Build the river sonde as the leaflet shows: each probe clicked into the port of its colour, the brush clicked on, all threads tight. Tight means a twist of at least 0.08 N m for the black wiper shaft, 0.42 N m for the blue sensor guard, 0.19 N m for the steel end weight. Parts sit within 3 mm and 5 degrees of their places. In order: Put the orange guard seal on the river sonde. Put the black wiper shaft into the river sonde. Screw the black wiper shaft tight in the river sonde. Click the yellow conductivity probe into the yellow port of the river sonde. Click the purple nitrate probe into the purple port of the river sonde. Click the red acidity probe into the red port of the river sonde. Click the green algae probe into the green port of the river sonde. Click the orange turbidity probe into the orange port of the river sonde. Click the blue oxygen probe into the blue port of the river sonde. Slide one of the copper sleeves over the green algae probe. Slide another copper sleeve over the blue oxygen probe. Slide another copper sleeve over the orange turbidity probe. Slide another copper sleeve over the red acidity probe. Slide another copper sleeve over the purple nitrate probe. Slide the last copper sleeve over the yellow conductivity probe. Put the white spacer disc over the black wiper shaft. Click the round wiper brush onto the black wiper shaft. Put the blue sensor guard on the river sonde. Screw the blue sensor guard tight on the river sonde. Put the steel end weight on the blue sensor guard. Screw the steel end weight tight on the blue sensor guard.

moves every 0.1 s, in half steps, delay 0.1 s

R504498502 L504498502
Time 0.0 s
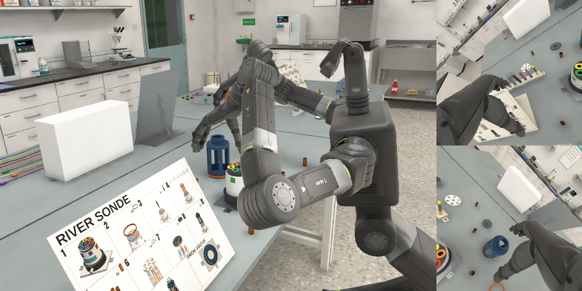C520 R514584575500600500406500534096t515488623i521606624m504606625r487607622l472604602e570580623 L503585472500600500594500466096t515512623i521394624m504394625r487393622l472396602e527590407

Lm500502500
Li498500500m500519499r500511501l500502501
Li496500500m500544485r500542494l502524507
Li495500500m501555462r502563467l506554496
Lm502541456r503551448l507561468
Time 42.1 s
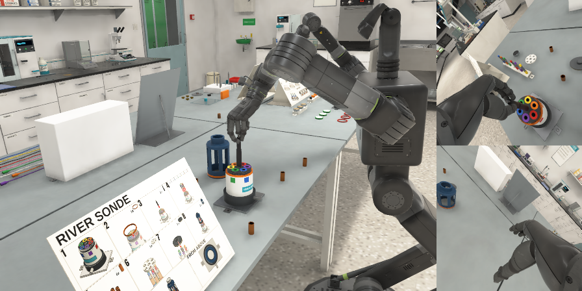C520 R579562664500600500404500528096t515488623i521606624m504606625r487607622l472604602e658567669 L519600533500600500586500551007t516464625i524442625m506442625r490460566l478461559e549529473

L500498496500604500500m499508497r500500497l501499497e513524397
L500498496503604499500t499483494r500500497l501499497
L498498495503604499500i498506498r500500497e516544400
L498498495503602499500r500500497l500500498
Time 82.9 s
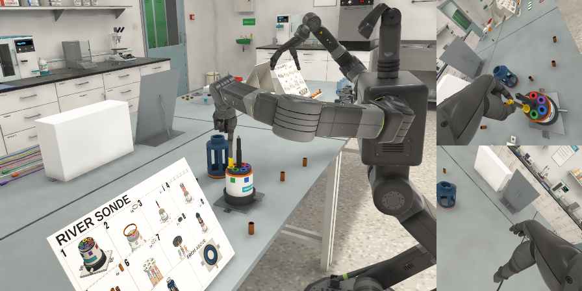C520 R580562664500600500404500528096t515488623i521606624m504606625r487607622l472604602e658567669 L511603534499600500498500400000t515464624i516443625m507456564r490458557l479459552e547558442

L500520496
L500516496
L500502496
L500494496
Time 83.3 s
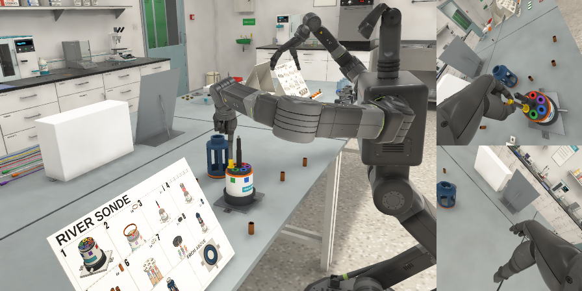C520 R580562664500600500404500528096t515488623i521606624m504606625r487607622l472604602e658567669 L511604534499600500498500400000t515464624i517443625m507455563r490457556l478458551e546558442

L499494497
L501494498
Le502492501
hold
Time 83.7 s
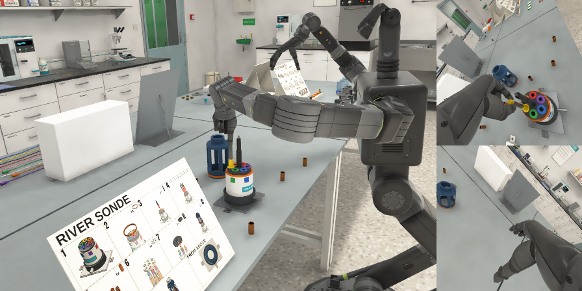C520 R579562664500600500404500528096t515488623i521606624m504606625r487607622l472604602e658567669 L511603533500600500498500400000t515464624i517443626m507455563r490457556l478458551e546558442

hold
Lt503482493i502517493
Lt501494498i501506498
Lt500501500i500499500
Lt500501500i501499500
Lt500501500i500498500
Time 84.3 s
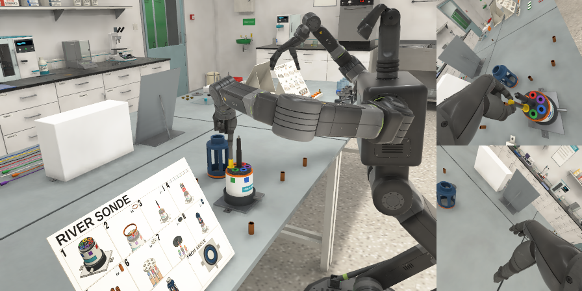C520 R579562664500600500404500528096t515488623i521606624m504606625r487607622l472604602e658567669 L511603533500600500498500400002t515465625i516442626m507455563r490457556l478458551e547557442

Lt500502500i500498500
Lt500505500i499495500m500500502r500501501l500501501
Lt501506500i499495500m500499504r500500503
Lt501504500m500500505r500502506l501502504
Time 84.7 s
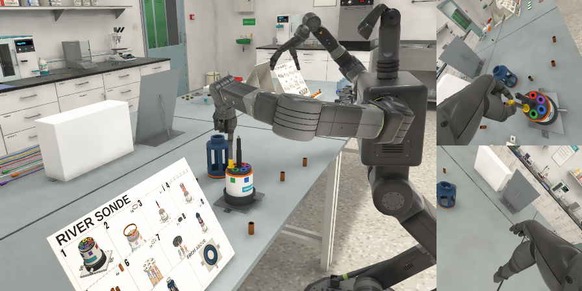C520 R579562664500600500404500528096t515488623i521606624m504606625r487607622l472604602e658567669 L511603533499600500498500400006t514468625i516439626m507455563r490457556l478458552e547557442

Lm500502507r500501503l501502506
Lm500502506r500503504
Lr500502503l500501504
L501496498m500500502r500501503l500500502
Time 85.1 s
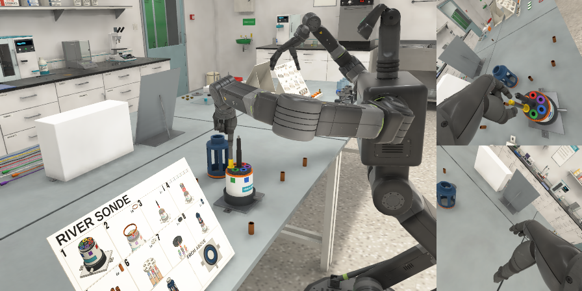C520 R579562664500600500404500528096t515488623i521606624m504606625r487607622l472604602e658567669 L511603533499600500498500400011t515472625i516435626m507457571r490459562l479461557e547557442

L501476498m499500502r500500502
L499454497
L498440495r500499502
L492442492500498500500
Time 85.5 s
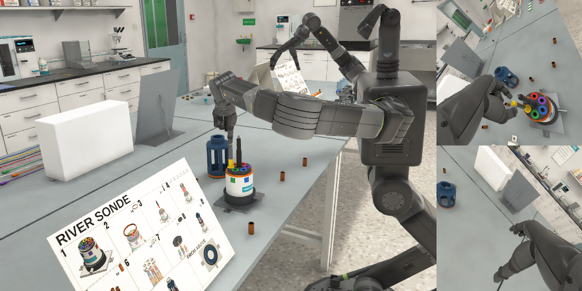C520 R579562664500600500404500528096t515488623i521606624m504606625r487607622l472604602e658567669 L511598533499600500498500400011t515472625i516435626m506457574r490460565l479461559e547556443

L479462487501486498500e506478501
L469492480501470498500
L459514474500462500500
L453526472500460500500
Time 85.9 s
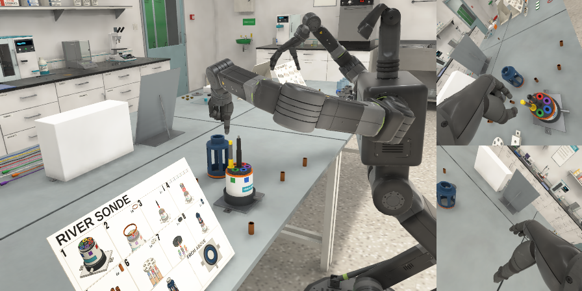C520 R579562665500600500404500528096t515488623i521606624m504606625r487607622l472604602e658567669 L507591531500600500508500400011t515472625i516435626m506457574r490460566l479461559e548552442

L452528471500460500500
L452528471499460502500
L453528472499460502500
L453526473500460500500e503496497
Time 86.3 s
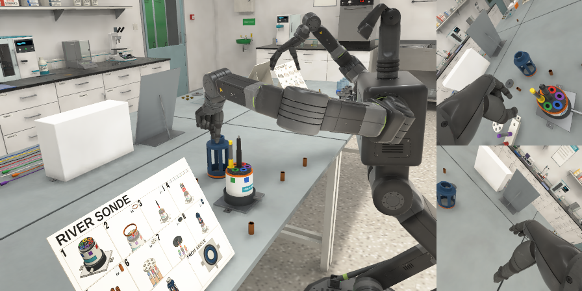C520 R579562664500600500404500528096t515488623i521606624m504606625r487607622l472604602e658567669 L497597526500600500536500407011t515472625i516435626m506457574r490459566l479461559e549553440

L451528473500460500500e502494501
L451526473499462502500
L453528472499462502500
L453528472499460502500
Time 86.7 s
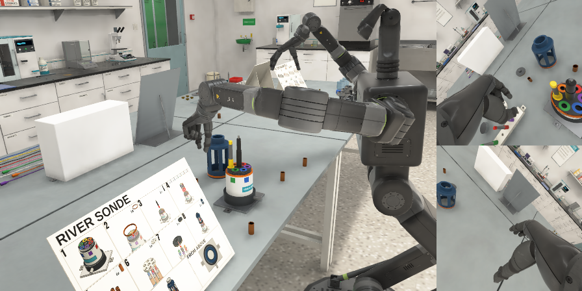C520 R579562664500600500404500528096t515488623i521606624m504606625r487607622l472604602e658567669 L487603520501600500561499421011t515472625i516435626m506457574r490459566l479461559e549552440

L452528471502460501500
L453528472502460501500
L453528472499460502500e492492518
L453526473499460502500
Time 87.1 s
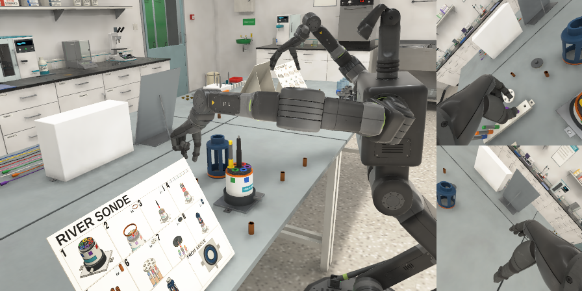C520 R579562664500600500404500528096t515488623i521606624m504606625r487607622l472604602e658567669 L477609515501600501581500441011t515472625i516435626m506457574r490459566l479461559e548553442

L453524473499460502500
L453530472500460500500
L458534476500464500500
L467540480499470502500
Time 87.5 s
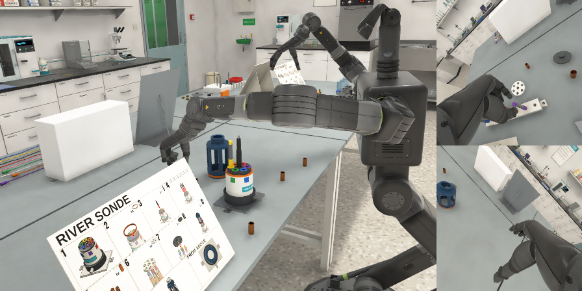C520 R579562664500600500404500528096t515488623i521606624m504606625r487607622l472604602e658567669 L467615510500600500594500467011t515472625i516435626m506457574r490459566l479461559e546553447

L479546487499482502500
L492548494
L500546496e492516508
L502538496
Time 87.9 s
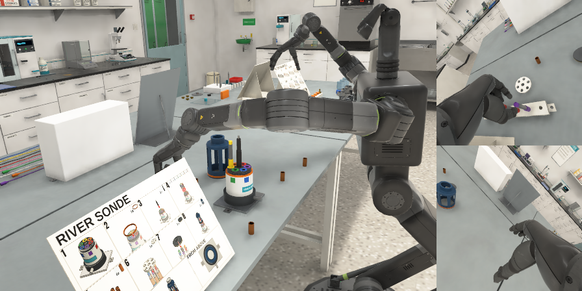C520 R579562664500600500404500528096t515488623i521606624m504606625r487607622l472604602e658567669 L462624507500600500598500481011t515472625i516435626m506457574r490459566l479461559e543557450

L501520498
hold
hold
hold
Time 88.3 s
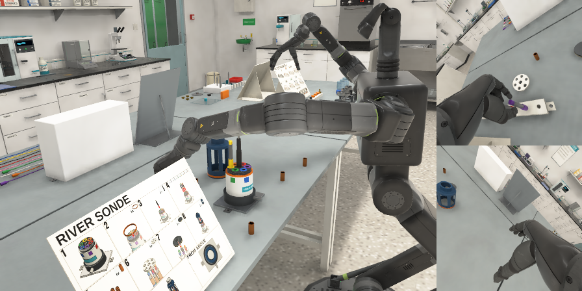C520 R579562664500600500404500528096t515488623i521606624m504606625r487607622l472604602e658567669 L462630507500600500598500480011t515472625i516435626m506457574r490459566l479461559e542558451

hold
Lt500496500i500504500
Lt500494500i500506500
L503498499i500507500
Lt499495500i500507500
Lt500495500i501507500
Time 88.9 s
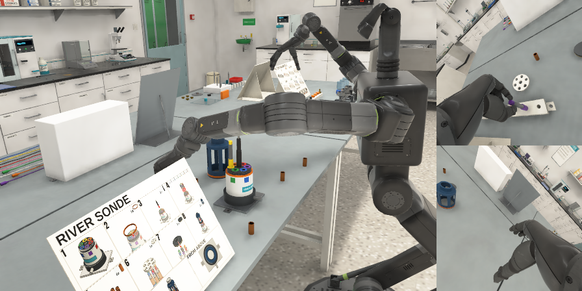C520 R579562664500600500404500528096t515488623i521606624m504606625r487607622l472604602e658567669 L462630507500600500598500480004t515467625i516440626m506457574r490459566l479461559e542558451

Lt500498499i501504499
Lt501494498i501507497m500500499r500500498l500500499
L501500498t501492497i501508496m501500497r500500497l501500497
Lt501490497i501509497
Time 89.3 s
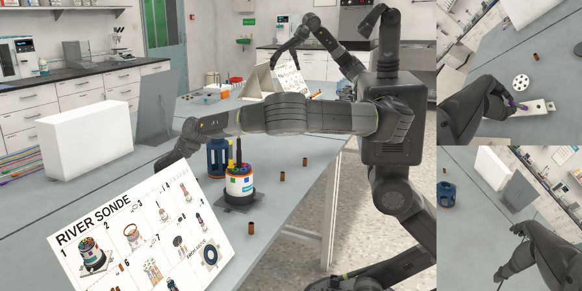C520 R579562664500600500404500528096t515488623i521606624m504606625r487607622l472604602e658567669 L462630507500600500598500480002t515467625i516443626m506457574r490459566l479461559e542558451

Lm500500497r500500497
Lm500500497r500500497l500500498
Lm500500497l500500498
Lm500500497r500500497l500500498
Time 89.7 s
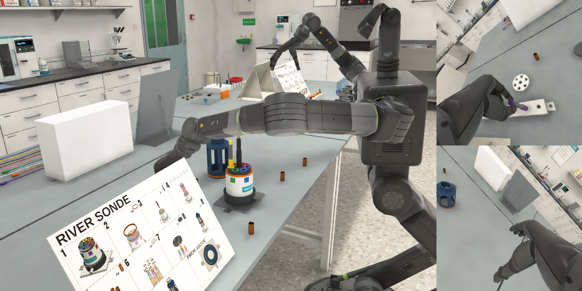C520 R579562664500600500404500528096t515488623i521606624m504606625r487607622l472604602e658567669 L462630507500600500598500480001t515466624i516443626m506456570r490460562l479461556e542558451

hold
Lm500500497r500499498l500499498
hold
L501496498
L501484498m500499499r499499499l500499499
L503470499
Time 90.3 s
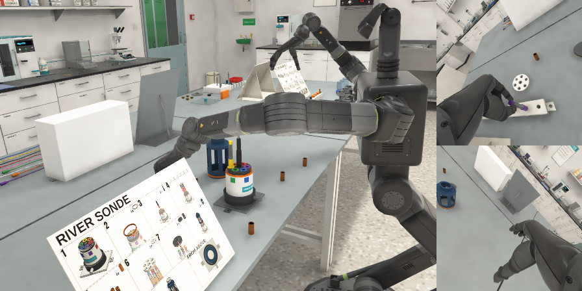C520 R579562664500600500404500528096t515488623i521606624m504606625r487607622l472604602e658567669 L462630507500600500598500480001t515466624i516443626m507456565r490459559l479460553e542558451

L503462499
L503462497
L502474496
hold
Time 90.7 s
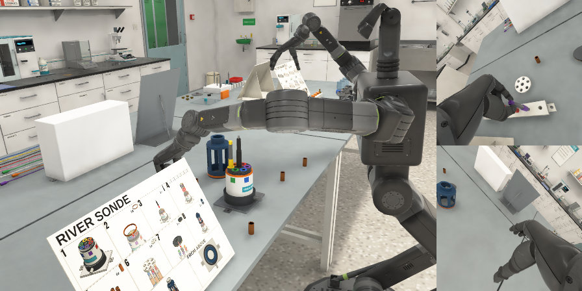C520 R579562664500600500404500528096t515488623i521606624m504606625r487607622l472604602e658567669 L462624507500600500598500480001t515466624i516443626m507455565r490458558l478459552e543556450

hold
hold
L514490502500508500500
L533480505500518500500
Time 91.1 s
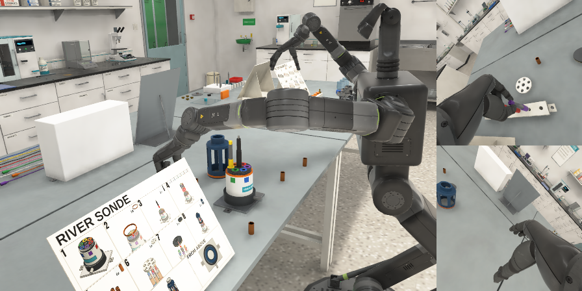C520 R579562664500600500404500528096t515488623i521606624m504606625r487607622l472604602e658567669 L462622507500600500598500480001t515466624i516443626m507455565r490458558l478459552e543556450

L551470509500526500500e521482466
L563464511500534500500e525480461
L570460514501538498500
L570458514501540498500
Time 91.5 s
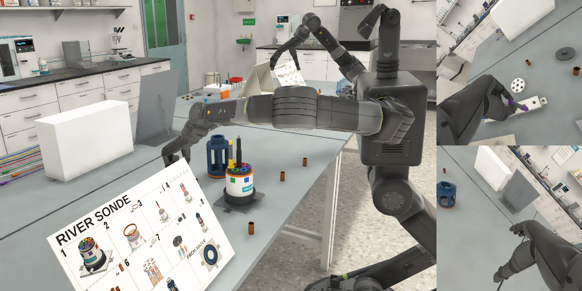C520 R579562664500600500404500528096t515488623i521606624m504606625r487607622l472604602e658567669 L473617509499600499592500460001t515466624i516443626m507455565r490458558l478459552e548552442

L568460514501540498500
L568462514500538500500
L570462514500538500500
L570460514501540498500
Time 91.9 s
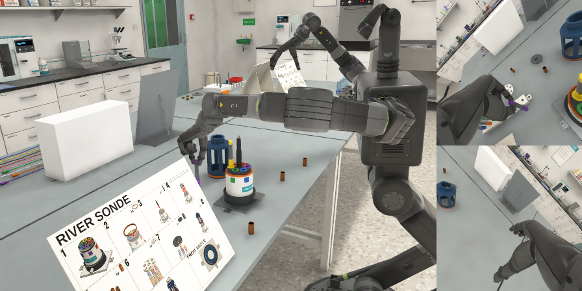C520 R579562664500600500404500528096t515488623i521606624m504606625r487607622l472604602e658567669 L485610512500600500579500439001t515466624i516443626m507455565r490458558l478459552e552552436

L570460514501540498500e518496479
L567460516501538498500e517494481
L568460514501538498500e516494483
L570460514501540498500
